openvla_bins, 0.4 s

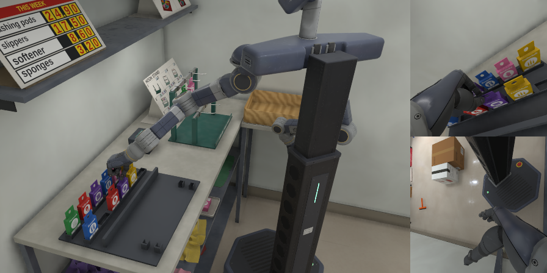R 526 108 1723, 86 25 44, -21 97 -14, 96, tips 15 -12 123, 21 106 124, 4 106 125, -13 107 122, -28 104 102. L -337 158 1338, -12 84 52, 97 20 -9, 0, tips 15 -38 125, 17 -51 125, 7 -44 72, -10 -40 64, -21 -39 58. Base. Camera 944, 1 -86 -51

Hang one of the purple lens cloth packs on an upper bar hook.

128 128 128 128 128 128 255 128 128 128 128 128 128 128 128 128 128 128 128 128 128 128 128 118 122 128 128 128 0 128 128 128 128 127 128 128 128 126 128 128 125 128 127 127 128 128 128
